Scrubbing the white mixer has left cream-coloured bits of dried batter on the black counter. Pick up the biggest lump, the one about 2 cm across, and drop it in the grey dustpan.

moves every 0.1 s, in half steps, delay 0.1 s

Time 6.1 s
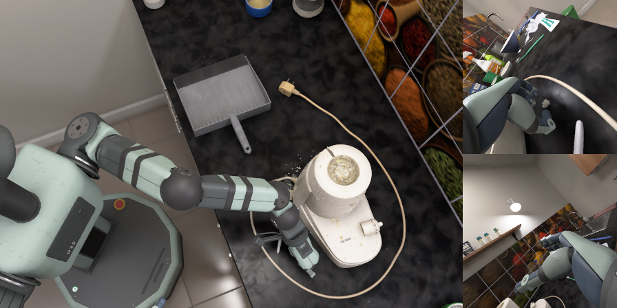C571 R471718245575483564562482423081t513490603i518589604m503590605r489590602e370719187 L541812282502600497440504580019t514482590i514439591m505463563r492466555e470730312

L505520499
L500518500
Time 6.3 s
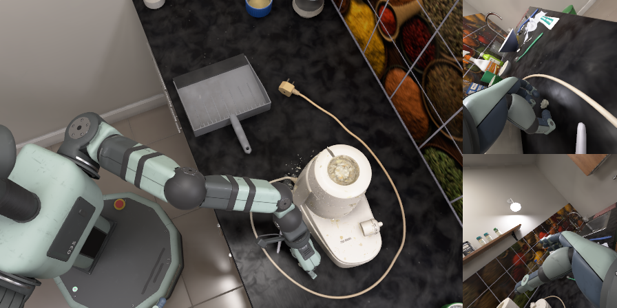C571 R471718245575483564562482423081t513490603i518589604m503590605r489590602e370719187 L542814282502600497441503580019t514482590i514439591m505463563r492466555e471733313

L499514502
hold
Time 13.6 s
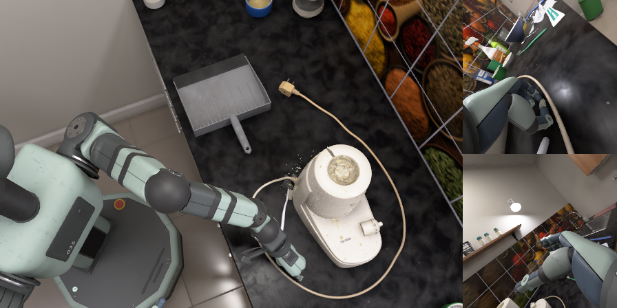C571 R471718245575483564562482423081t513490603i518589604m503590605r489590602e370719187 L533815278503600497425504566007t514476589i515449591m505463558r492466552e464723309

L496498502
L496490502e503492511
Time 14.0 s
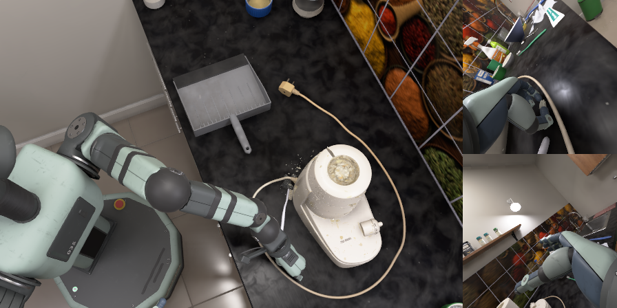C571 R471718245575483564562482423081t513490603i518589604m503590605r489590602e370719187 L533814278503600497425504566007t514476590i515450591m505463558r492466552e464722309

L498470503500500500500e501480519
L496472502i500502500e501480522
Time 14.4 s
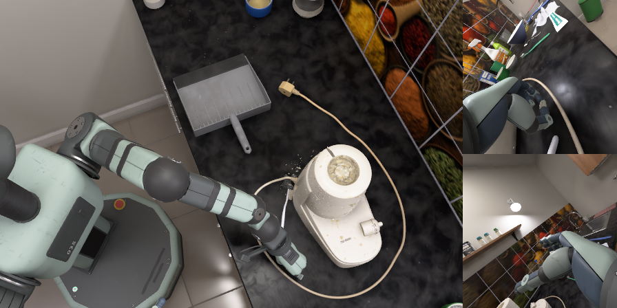C571 R471718245575483564562482423081t513490603i518589604m503590605r489590602e370719187 L533809278503600497425504566006t514476590i515451591m505463558r492465551e463717313

hold
hold
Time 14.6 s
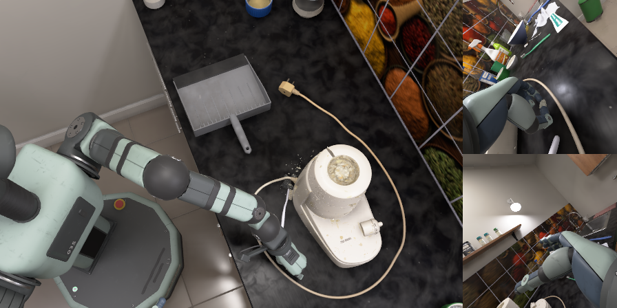C571 R471718245575483564562482423081t513490603i518589604m503590605r489590602e370719187 L533808278503600498425504566006t514475590i515451591m505463558r492465551e463716314

L494476515501500498500
L489452531502500497500
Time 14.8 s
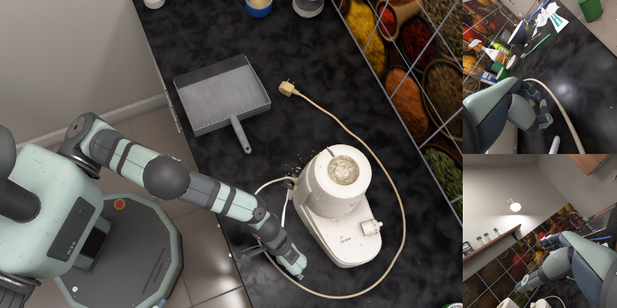C571 R471718245575483564562482423081t513490603i518589604m503590605r489590602e370719187 L533808278503600498425503566006t515475590i516451591m505463558r492465551e463716314

L481432554505500496500
L472432574506500494500
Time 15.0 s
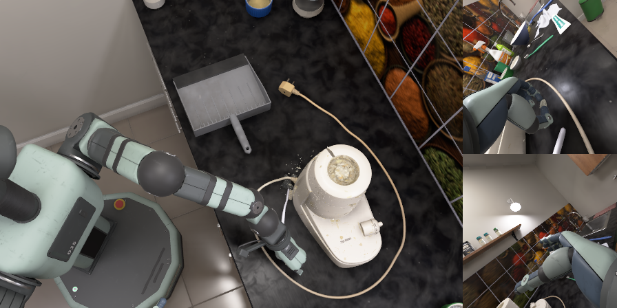C571 R471718245575483564562482423081t513490603i518589604m503590605r489590602e370719187 L532804281504600498425504566006t515475590i516451591m505463558r492465551e461712315

L468438588506500494500
L467448594506500494500
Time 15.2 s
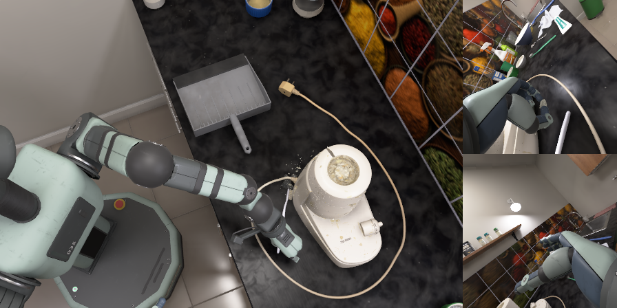C571 R471718245575483564562482423081t513490603i518589604m503590605r489590602e370719187 L529795290507600501425504566006t515475590i516451591m505463558r492465551e457706318

L467458601506500494500
L464466604506500494500
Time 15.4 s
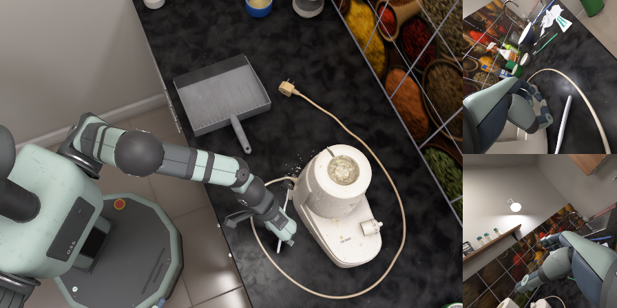C571 R471718245575483564562482423081t513490603i518589604m503590605r489590602e370719187 L525790300509600503425505566006t515475590i516451591m505463558r492465551e453700321

L464474604507500495500
L463476605507498495500
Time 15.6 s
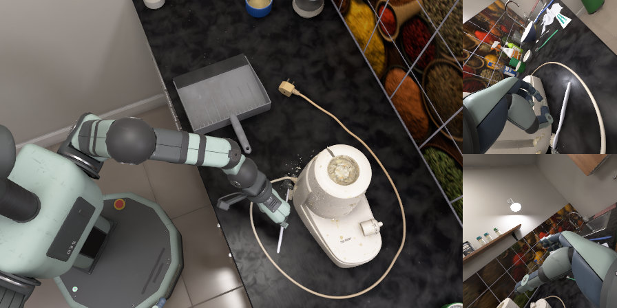C571 R471718245575483564562482423081t513490603i518589604m503590605r489590602e370719187 L523788308511599504425505566006t515475590i516451591m505463558r492465551e449695326

L463482605507500495500
L463486605506500494500
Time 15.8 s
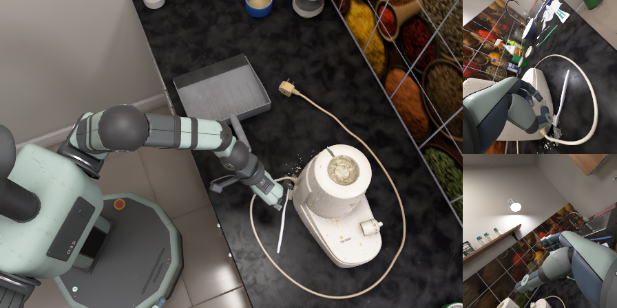C571 R471718245575483564562482423081t513490603i518589604m503590605r489590602e370719187 L518785322513599508425505566006t515475590i516451591m505463558r492465551e446692330

L464492606506500494500
L463494608506500494500
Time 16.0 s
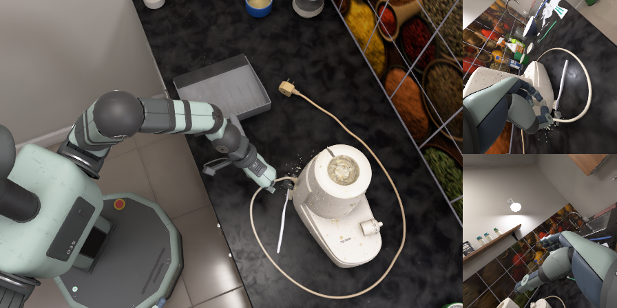C571 R471718245575483564562482423081t513490603i518589604m503590605r489590602e370719187 L515783333516598509425506566006t515475590i516451591m505463558r492465551e444689336

L462500607507500495500e498492543
L461504604507500495500e513502521
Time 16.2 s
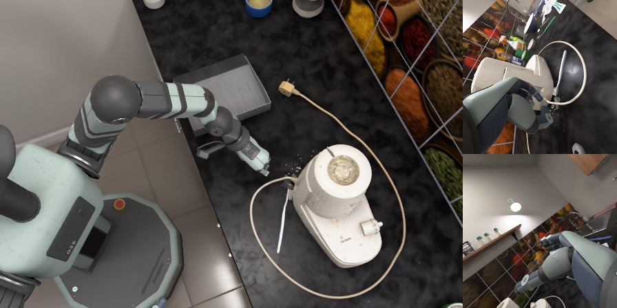C571 R471718245575483564562482423081t513490603i518589604m503590605r489590602e370719187 L512783341518598511425506566006t515475590i516451591m505463558r492465551e443687343

L463506605507500495500e522510522
L463508605506500494500e527514534
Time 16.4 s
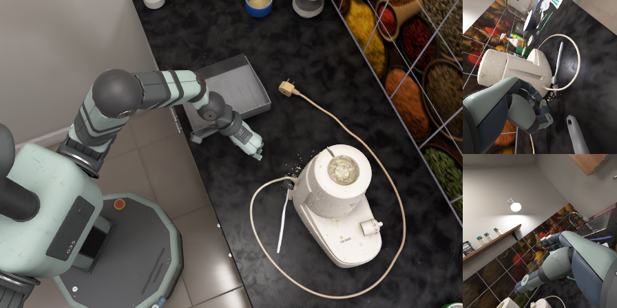C571 R471718245575483564562482423081t513490603i518589604m503590605r489590602e370719187 L507783355520597514425506566006t515475590i516451591m505463558r492465551e444687346

L463514605506500494500i500502500e531518543
L462518607507500495500e530520556
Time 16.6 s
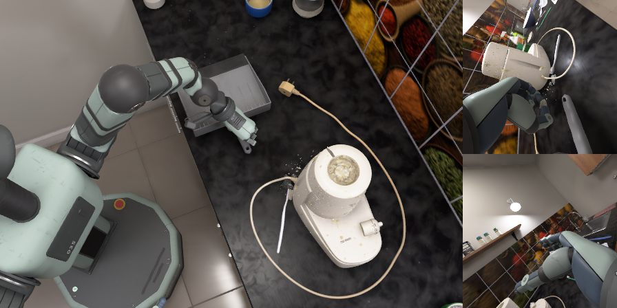C571 R471718245575483564562482423081t513490603i518589604m503590605r489590602e370719187 L504784366522596516426506567006t515475590i516451591m505463558r492465551e446688349

L463524605507500495500e520520574
L464528604506498494500e511520589
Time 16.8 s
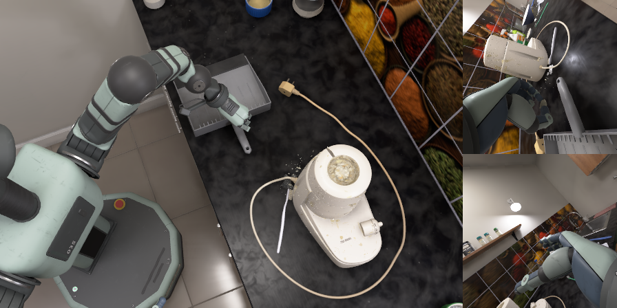C571 R471718245575483564562482423081t513490603i518589604m503590605r489590602e370719187 L501786374524596517426506567006t515475590i516450592m505463558r492465551e449690355

L464536599506498494500e517532588
L465542597507500495500e524544583
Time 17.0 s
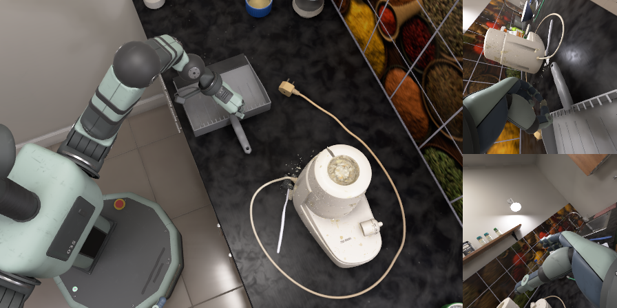C571 R471718245575483564562482423081t513490603i518589604m503590605r489590602e370719187 L497790387526594520425507566006t515475590i516450592m505463558r492465551e450692364

L465552593507500495500e519552587
L469558586505500496500e507554592
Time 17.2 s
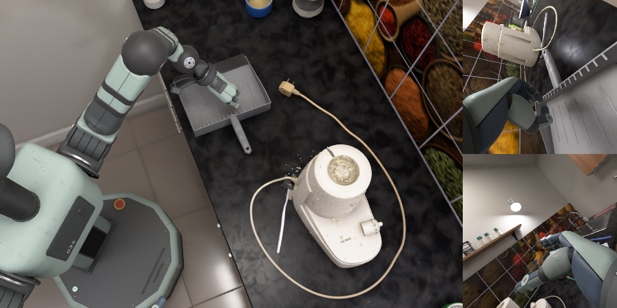C571 R471718246575483564562482423081t513490603i518589604m503590605r489590602e370719187 L494793395528594521426507567006t515475590i516450592m505463558r492465551e453696373

L474562570
L479560553501500498500
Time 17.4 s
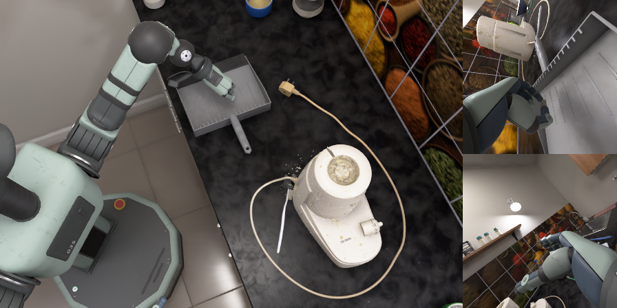C571 R471718245575483564562482423081t513490603i518589604m503590605r489590602e370719187 L491801406529593523426507567006t515475590i516450592m505463558r492465551e453702383

L487550531
L492538518
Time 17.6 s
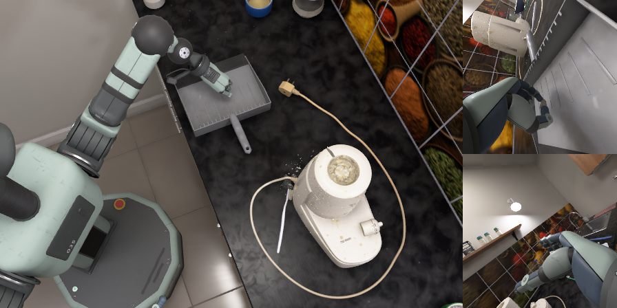C571 R471718246575483564562482423081t513490603i518589604m503590605r489590602e370719187 L489807411530593523426507567006t515475590i516450592m505463558r492465551e453708390

L496520507
hold
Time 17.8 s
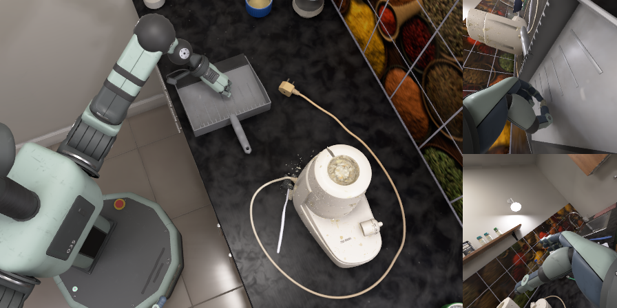C571 R471718246575483564562482423081t513490603i518589604m503590605r489590602e371719187 L489810413530593523426507567006t515475590i516450592m505463558r492465551e453711394

hold
hold
hold
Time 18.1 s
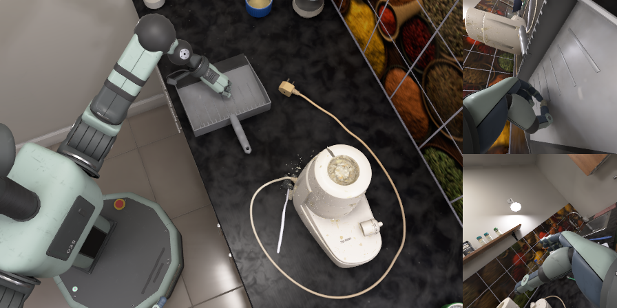C571 R471718245575483564562482423081t513490603i518589604m503590605r489590602e371719187 L489811413530593524426507567006t515475590i516450592m505463558r492465551e454712395

L497498498
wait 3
L497496498i500502499
Lt499500500i500501500
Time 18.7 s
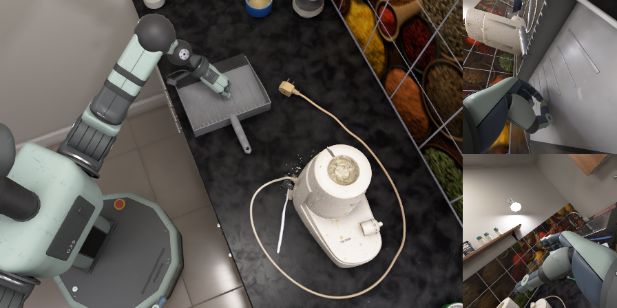C571 R471718246575483564562482423081t513490603i518589604m503590605r489590602e371719187 L489811413530593524426507567006t515475590i516450592m505463558r492465551e454712394

L498496499t500501500i500499500
L498494499
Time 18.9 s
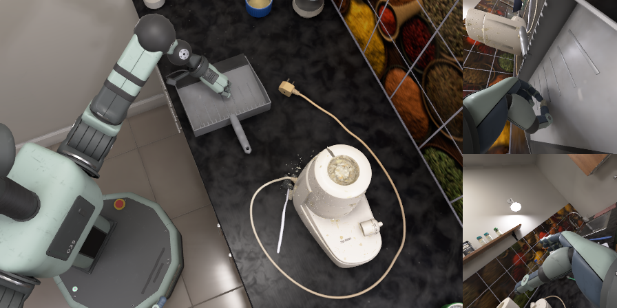C571 R471718246575483564562482423081t513490603i518589604m503590605r489590602e371719187 L489811413530593524426507567006t515475590i515450592m505463558r492465551e454712394

L498488499t500502500i500498500
L497480498t500502500i500498500
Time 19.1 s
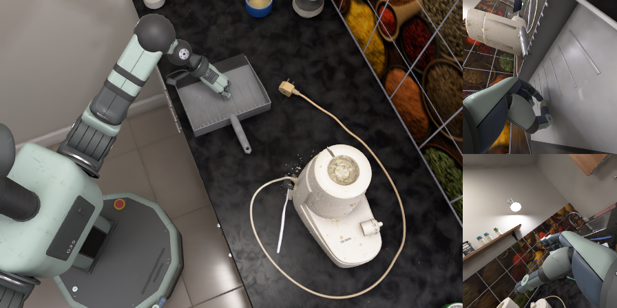C571 R471718246575483564562482423081t513490603i518589604m503590605r489590602e371719187 L489810413530593524426507567007t515476590i515449592m505463558r492465551e454711394

L497464498t499505500i499494500m500500501r500500501
L495446497t499508501i499490499m500500503r500501503
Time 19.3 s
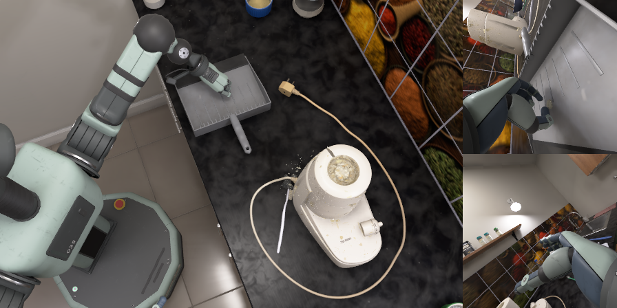C571 R471718246575483564562482423081t513490603i518589604m503590605r489590602e371719187 L489809412530593523426507567009t515477590i515448592m505463558r492465551e453710393

L491430495t499509500i498488499m500500504
L489422491t499510501i498488499r500501503
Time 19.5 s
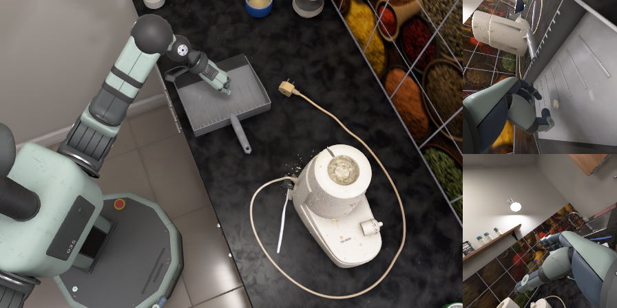C571 R472718246575483564562482423081t513490603i518589604m503590605r489590602e371719187 L488804412530593524426507567015t514481591i515443592m505464559r492465552e453707390

L486418488t499509502i499491500m500500502
L485422487t499505501
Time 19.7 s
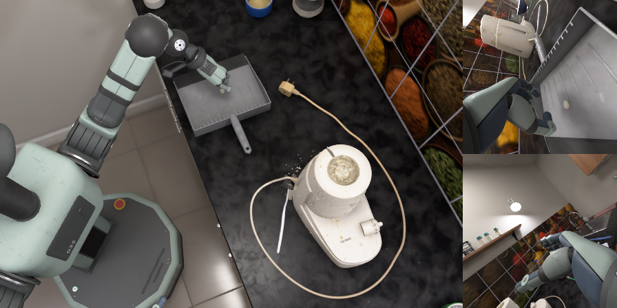C571 R471718246575483564562482423081t513490603i518589604m503590605r489590602e371719187 L487796412530593524426507567025t513487591i513436592m505464561r492466554e451702386

L484432488t500501500
L485448489t500499499
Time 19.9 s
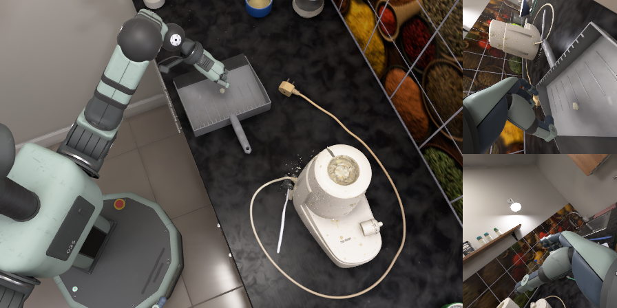C571 R471718245575483564562482423081t513490603i518589604m503590605r489590602e371719187 L486788410530592524426507567032t513492592i513431592m505464562r492466555e448697381

L490470494
hold
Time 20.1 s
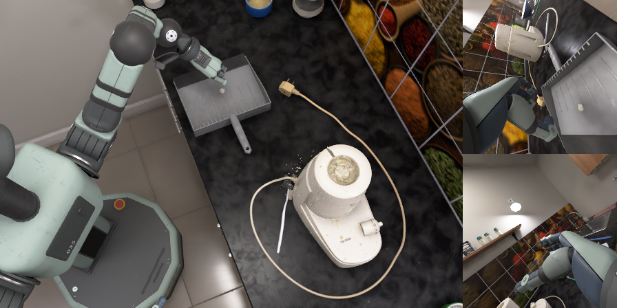C571 R471718245575483564562482423081t513490603i518589604m503590605r489590602e371719187 L485783409530592524426507567032t513492592i513431592m505464562r492466555e446694377

hold
hold
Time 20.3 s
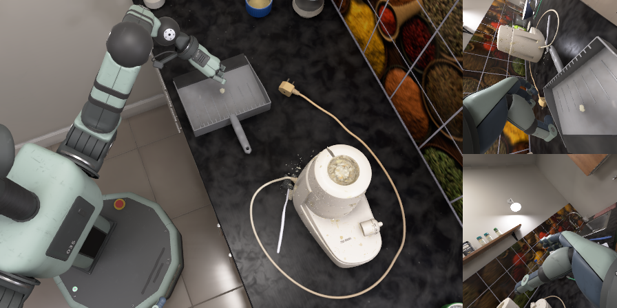C571 R471718245575483564562482423081t513490603i518589604m503590605r489590602e371719187 L484781409530593524426507567031t513491591i513431592m505464562r492466555e446693376

hold
hold
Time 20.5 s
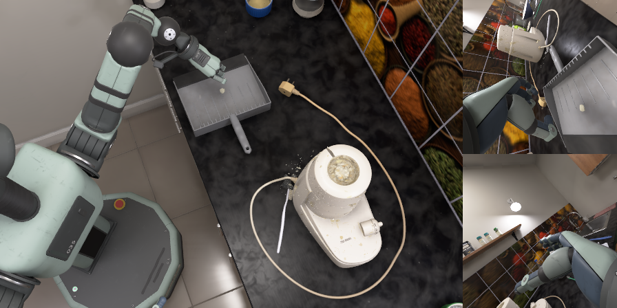C571 R471718245575483564562482423081t513490603i518589604m503590605r489590602e371719187 L484781409530593524426507567031t513491591i513431592m505464562r492466555e446693376

hold
L497500501
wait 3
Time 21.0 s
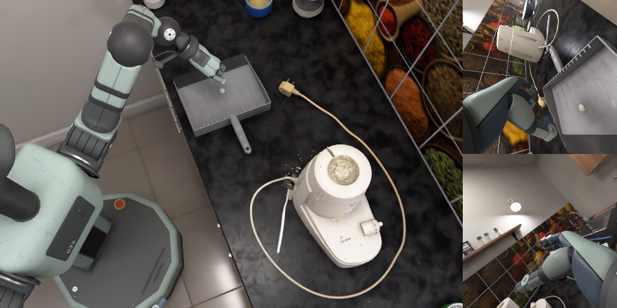C571 R471718245575483564562482423081t513490603i518589604m503590605r489590602e371719187 L484781409530593524426507567031t513491591i513431592m505464562r492466555e446693376

hold
hold
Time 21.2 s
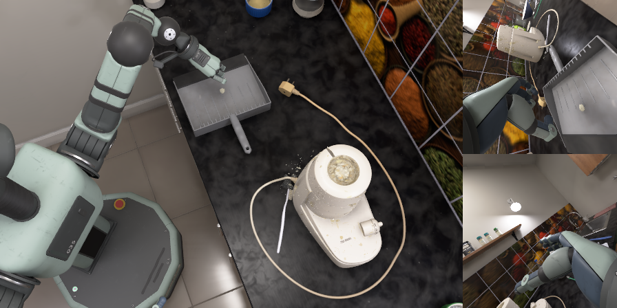C571 R471718246575483564562482423081t513490603i518589604m503590605r489590602e371719187 L484781409530593524426507567031t513491591i513431592m505464562r492466555e446693376

hold
hold
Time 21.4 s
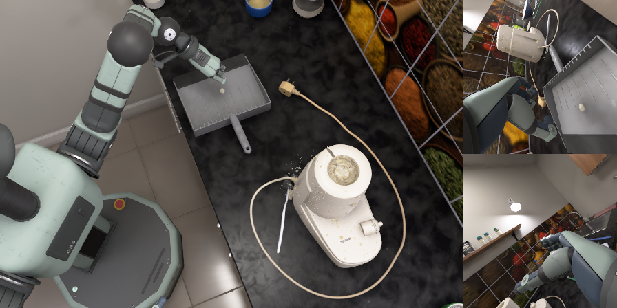C571 R471718245575483564562482423081t513490603i518589604m503590605r489590602e371719187 L484781409530593524426507567031t513491591i513431592m505464562r492466555e446693376

hold
hold
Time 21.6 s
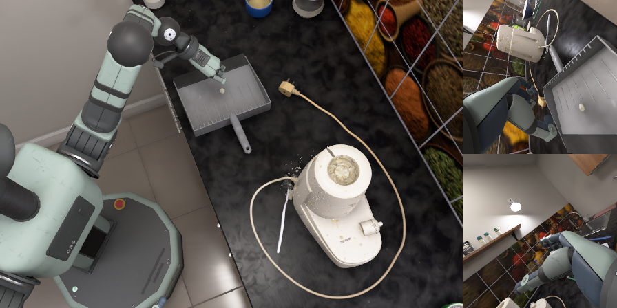C571 R471718245575483564562482423081t513490603i518589604m503590605r489590602e371719187 L484781409530593524426507567031t513491591i513431592m505464562r492466555e446693376

done
